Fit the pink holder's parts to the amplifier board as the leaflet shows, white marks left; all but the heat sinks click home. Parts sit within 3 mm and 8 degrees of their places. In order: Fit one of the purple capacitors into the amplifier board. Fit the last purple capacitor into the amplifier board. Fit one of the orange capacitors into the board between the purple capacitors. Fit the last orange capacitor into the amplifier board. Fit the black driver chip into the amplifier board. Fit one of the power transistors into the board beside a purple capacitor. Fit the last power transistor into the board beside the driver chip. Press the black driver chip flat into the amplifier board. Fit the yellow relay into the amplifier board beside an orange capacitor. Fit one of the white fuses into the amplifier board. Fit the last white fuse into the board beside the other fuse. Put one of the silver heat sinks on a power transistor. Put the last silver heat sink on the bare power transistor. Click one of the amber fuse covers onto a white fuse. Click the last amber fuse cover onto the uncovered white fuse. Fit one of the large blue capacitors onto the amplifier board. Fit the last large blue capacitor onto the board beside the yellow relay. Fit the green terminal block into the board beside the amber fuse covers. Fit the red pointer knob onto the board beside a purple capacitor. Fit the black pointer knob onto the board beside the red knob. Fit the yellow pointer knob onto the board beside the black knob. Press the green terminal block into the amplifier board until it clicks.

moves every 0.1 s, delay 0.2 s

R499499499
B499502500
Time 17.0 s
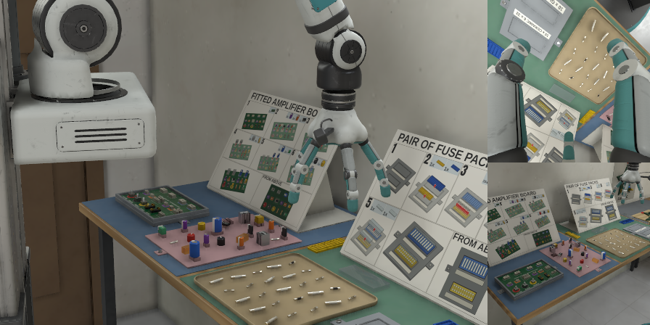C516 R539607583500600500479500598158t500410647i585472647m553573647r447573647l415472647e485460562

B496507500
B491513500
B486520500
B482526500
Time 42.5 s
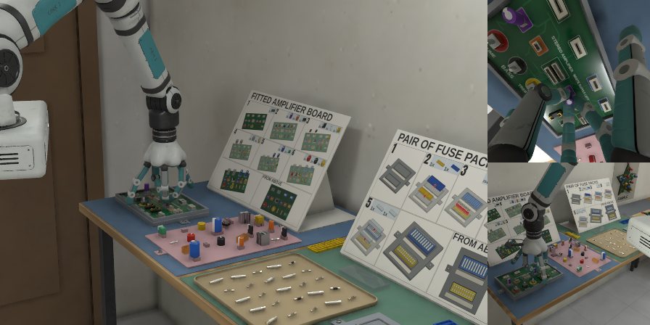C516 R450655719500600501562501422006t500489645i600467640m506509646r494509646l410471645e419512663

hold
R500501499t500515490m492486490r508489491
R499502498t500505497m497495497r503496497
R499502498t500500499m500501500r500501500
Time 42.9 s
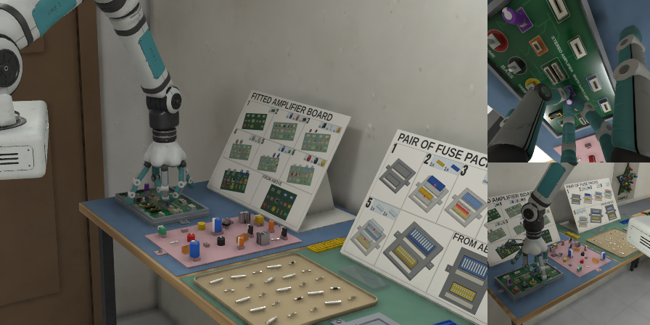C516 R451655719500600501562501422006t500489645i600467640m506509646r494508646l410471645e420513663

R499501498t500499500
Rm500501500r500501500
R500500499t500499500r499501500
Rm501501500r499501500
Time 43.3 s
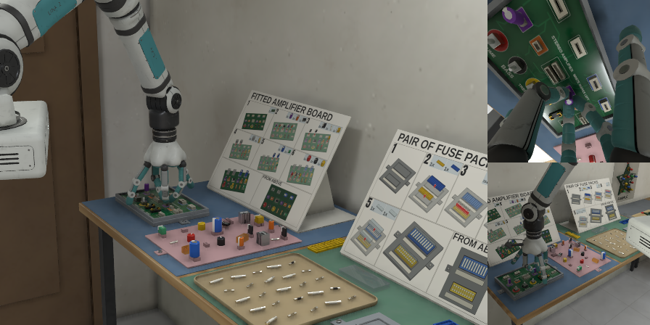C516 R450655719500600501562501422009t500487646i600467640m507510646r493510646l410471645e419512663

Rt500499499m501501499
hold
hold
hold
R499494499
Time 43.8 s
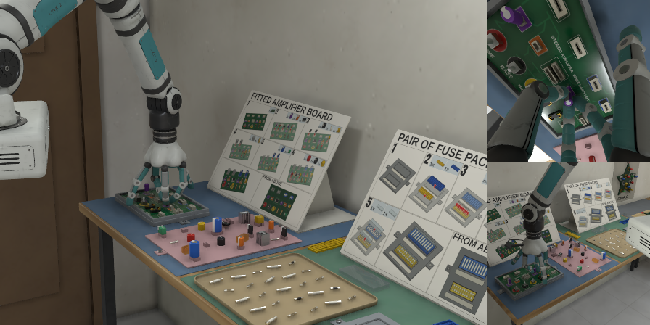C516 R451656719500600501562501422012t500485645i600467640m508511646r492511646l410471645e420513663

R499488499
R500483498500499500500
R503481496499498500500t500499501i505499496m501502501r498502500l491497495
R513487490500495500500t500498501i507498495m502502501r498503500l485495491
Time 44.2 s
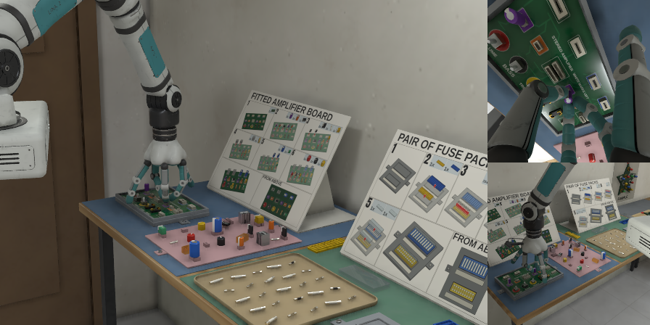C516 R451653719500600501562501422013t500485645i600467640m508512646r492511646l410471645e419511662

R525494483500491500500i508498494m502502501r498503501l484495490
R540498473500486500500t500498501i508497493l486496490
R551499467500481500500i506498495l491497492
R556499463500479500500l494498495
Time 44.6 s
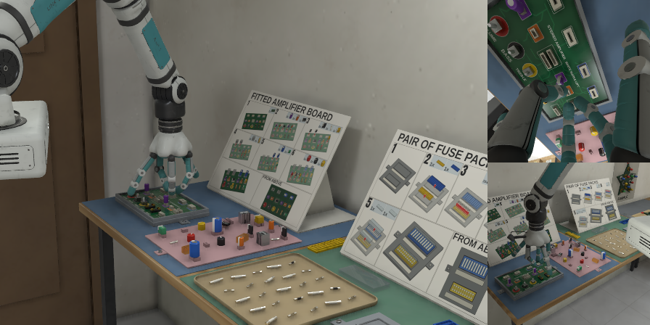C516 R456648715500600500568501427017t500484646i606466636m510513646r490513646l398467638e421507659

R557499462499479499500i504499496
R557500462499479499500l498499498
R557500462500478500500i503499497
R556500462500478500500i502499498
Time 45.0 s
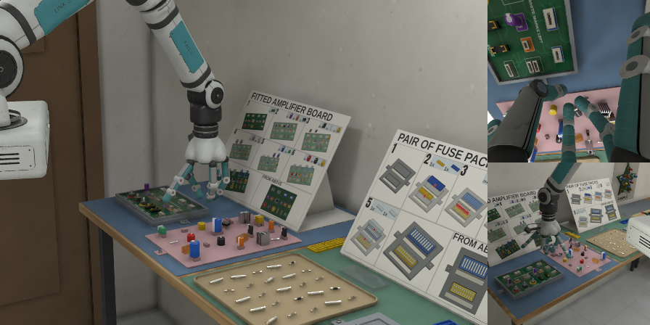C516 R480648699500600500587500450019t500483646i610464632m510514647r490514647l388464630e433509650

R554500463499480499500
R546499470500483499500i504499496
R534499477500487499500
R519499486500492499500
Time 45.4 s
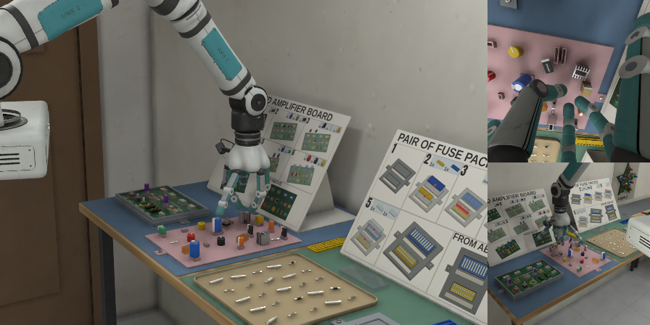C516 R504649683499600500598501480019t500482646i610464632m510514647r490514647l388463629e445514641

R508499494
hold
hold
hold
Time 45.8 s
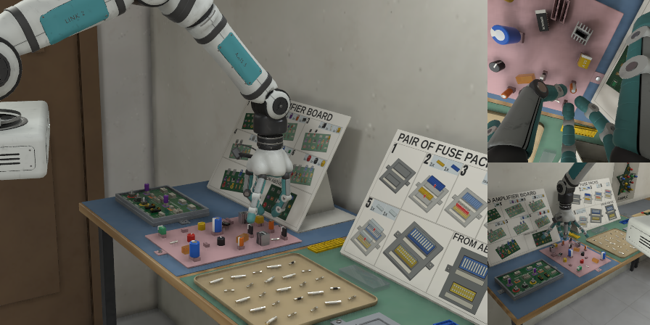C516 R514649676500600500600500493019t500482646i611464631m510514647r490514647l387463629e450517637

R501504501
R503509502
R502513502
R501514501
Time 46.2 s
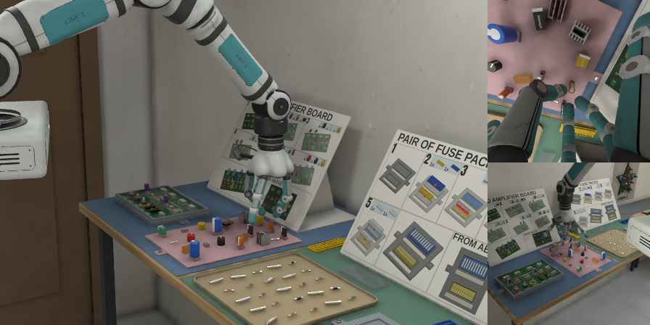C516 R515650677500600500600500493019t500482646i611464631m510514647r490514647l387463629e450518637

R499512500
R500507499
R499503499
hold
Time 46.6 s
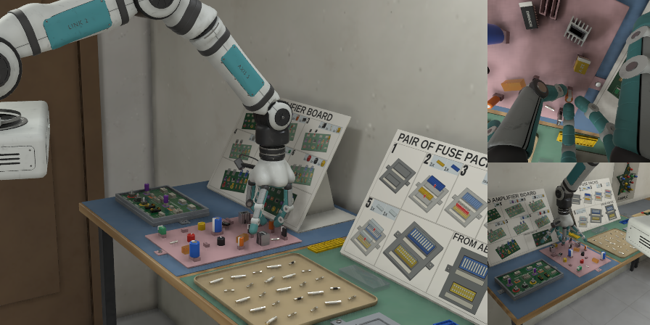C516 R516656678500600500600500493019t500482646i611464631m510514647r490514647l387463629e452523638

R499499499
Rt500501500i502499498m499499500r501498500
Rt500505500m497496500r503496500
Rr503496500
R499500499t500505500m497496500r503495500
Rt500505500m497496500r504495500
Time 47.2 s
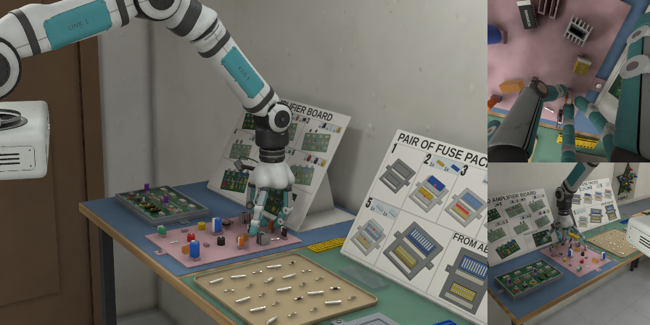C516 R516657678500600500600500493016t500484647i611464631m510513647r491513647l387463629e452524639

Rt500501499m499499499r501498499
Rt500504497i499500500m497496497r503496496l503501503
Ri497501502l505502505
Rt500506497i496501503r504496497l506502505
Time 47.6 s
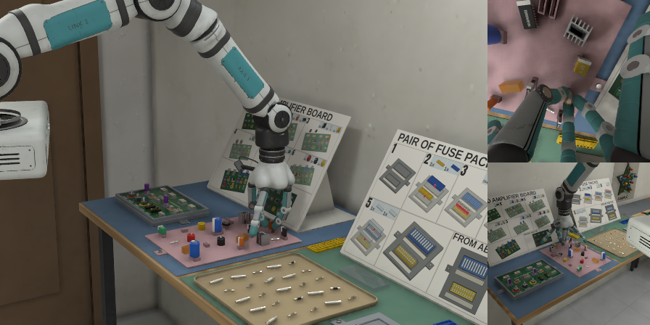C516 R515657678500600500600500493009t500487648i611464631m508510648r493510648l387463629e452524639

Ri498501502l506502505
Rm497496498l506502505
Rt500505498i501500499l506502505
hold
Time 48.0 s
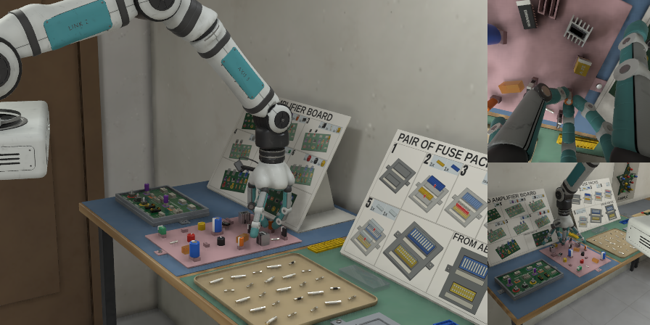C516 R515657678500600500600500493009t500488646i604466637m508510647r493510647l393465634e452524639

hold
R500496499t500510494i498501501m493492494r506492494l500500499
R499491499t500518489i496501502m489486490r510486490l499500499
R495483502t500523484i494502504m486482486r513482486l502501501
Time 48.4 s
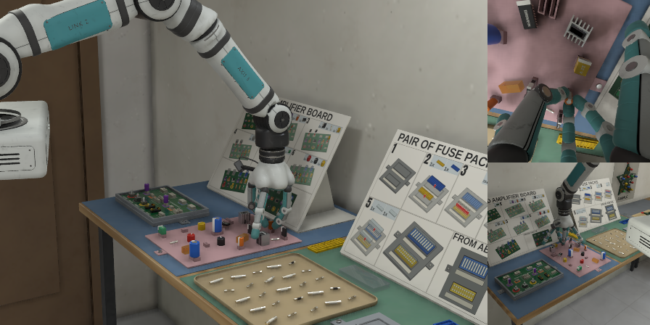C516 R515657678500600500600500493009t500488647i604466637m508510647r493510647l399467639e452524639

R488478507i493502504l507502504
R475480517i493502504m487483486
R462487527i493502504l507502504
R451494535i494502503l506502503
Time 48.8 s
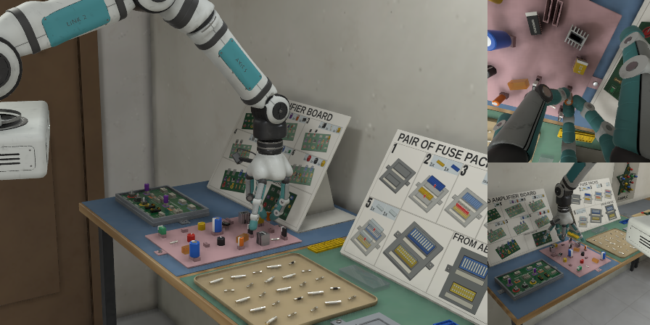C516 R513651679500600500600500493006t500489646i598468640m507509647r493509646l401468640e450519639

R446497539
R445498540
R444499539
R444500539
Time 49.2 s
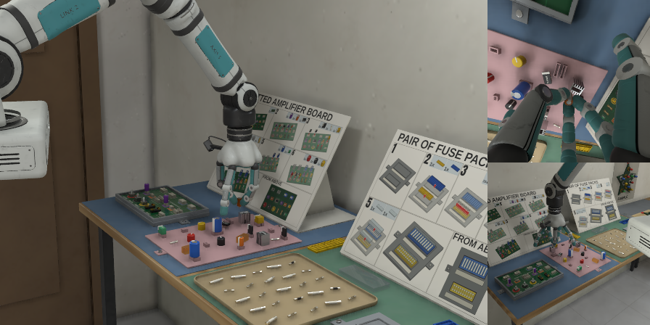C516 R494648694501600500600499493006t500489646i591470644m507509647r493509646l409470644e440513647

R444501540
R445502540i499500501l501501501
R445503540
R445504539
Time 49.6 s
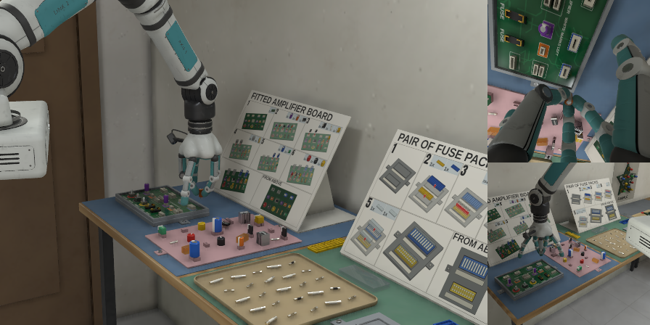C516 R470648712501600499600499493006t500489646i590471644m507509647r493509646l410471644e428511657

R448505536
R459504529
R471503520
R484501510
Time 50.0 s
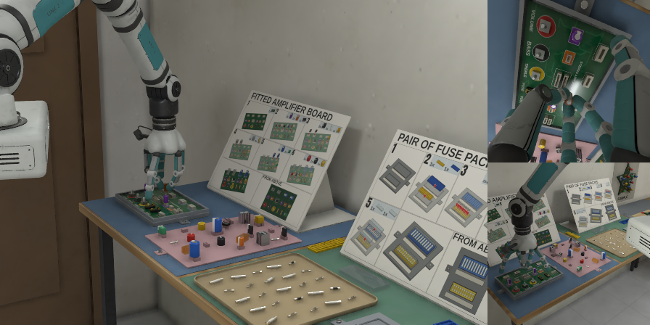C516 R447651730501600499600499493006t500489646i590471645m507509647r493509646l411471645e416514666

R494500503
hold
hold
hold
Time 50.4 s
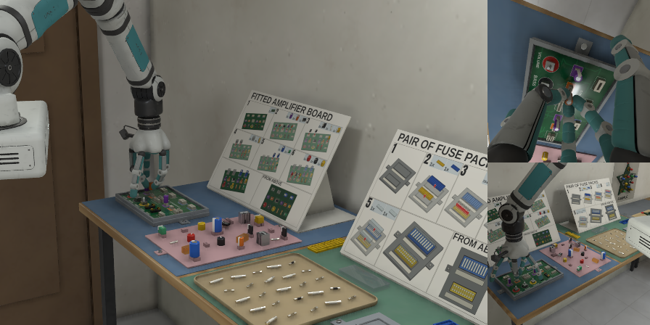C516 R439652736500600499600500492006t500489646i590471645m507509647r493509646l411471645e411517669

R500500500501501500500
R500503501501505500500
R501505500500506500500
R500504500
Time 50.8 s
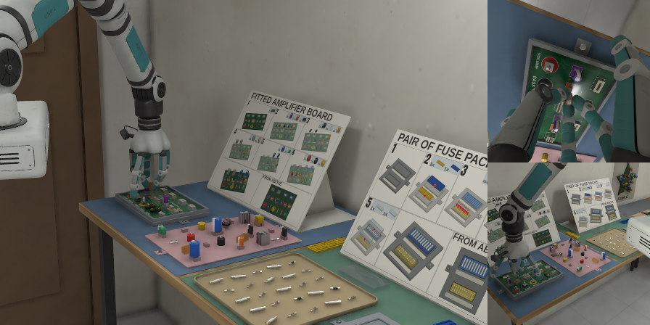C516 R439652737500600500600500491006t500489646i589471645m507509647r493509646l411471645e412517669

R500503499
R499504499
R499505499
R499506498
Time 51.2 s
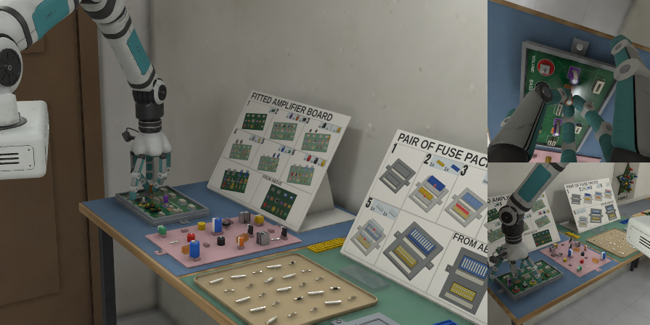C516 R440654737500600500599500487006t500489646i589471645m506509647r493509646l411471645e412519670

R500506498
R499506498
R499507498
R500505499
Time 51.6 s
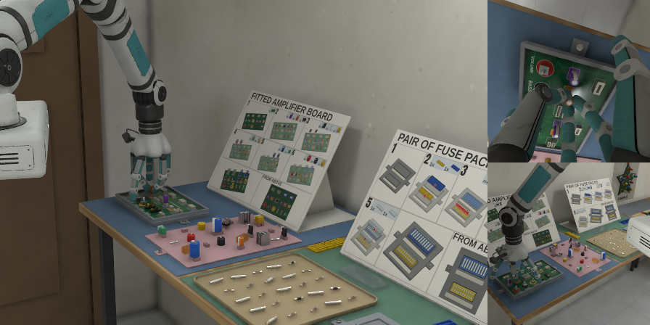C516 R440655737500600500599500487006t500489646i589471645m506509646r493509646l411471645e412519670

R499506498
hold
hold
R500501499t500516490m490486490r510486491
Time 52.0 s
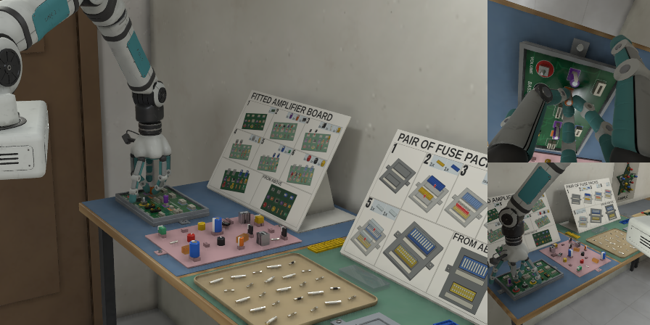C516 R440655737500600500599500487006t500490646i589471645m506509646r493509646l411471645e412520671

R500502498t500506497m497495497r503495497
R499502498t500499500m500501500r500500499
R499501498r500501500
Rm500501500r500501500
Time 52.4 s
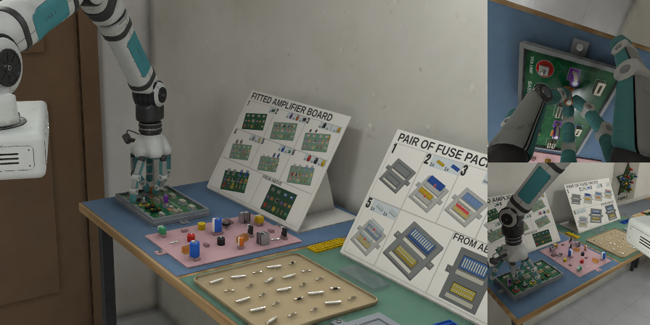C516 R440655737500600500599500487007t500489646i589471645m507509647r493509647l411471645e412520670

Rt500500499
Rt500498499m502502499r499502499
Rt500497499m502502499r498502499
Rr498502499
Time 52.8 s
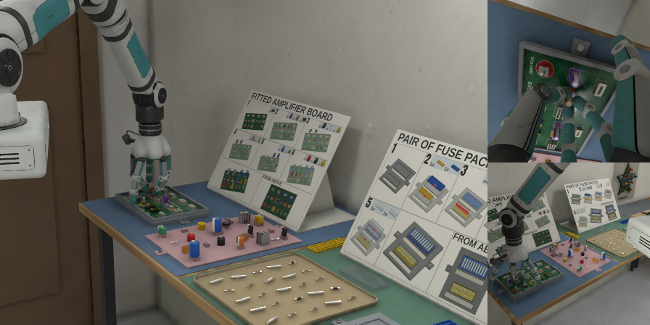C516 R440656737500600500599500487011t500487646i589471645m507511647r492511647l411471645e412520671

Rt500499500i507498497r499502500l493498496
R499497499t500498501i513496492m502502501r499502501l487495492
R499493499i516495489l485495491
R500489499i514495489l485495490
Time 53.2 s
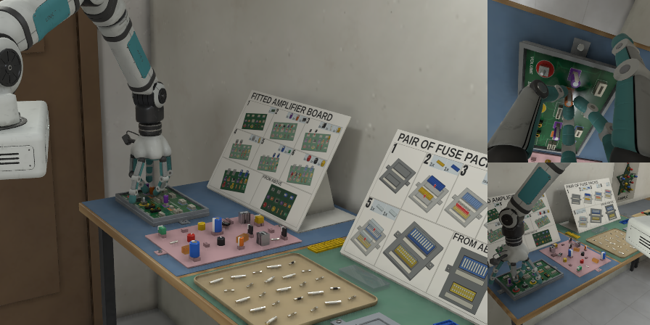C516 R440656737500600500599500487016t500484645i593469644m509513646r490513646l408471644e412520671

R501483498i511497492l489496492
R503479494l493497494
R510484482i504499497l496499496
R519493469500501500500l497499497
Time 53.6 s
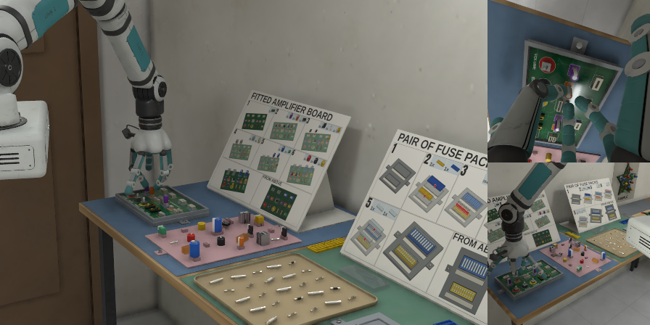C516 R440650736500600500599500487019t500483646i610464631m510514647r490514647l390464632e412517669

R529498456500502500500
R535499448500502500500l497499497
R537499443500502500500
R537499442500502500500
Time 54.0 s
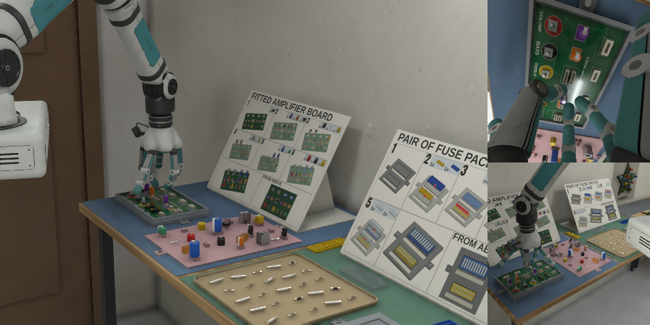C516 R450648722500600500599500485019t500483646i612464630m510514647r490514647l389464631e416509663

R538499442500502500500
R538499442499502500500
R538499442499503500500
R538499442
